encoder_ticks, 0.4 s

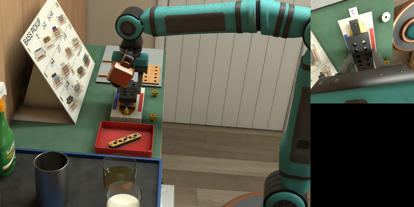R joints 7 -4 106 0 78 -100, 607 -72 64, 0 0 -100, -100 -5 0, 54. Camera 448 1371 858, 4 -86 -50, -99 -9 7
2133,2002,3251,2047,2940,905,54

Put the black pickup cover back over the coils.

2134,2003,3262,2047,2927,905,41
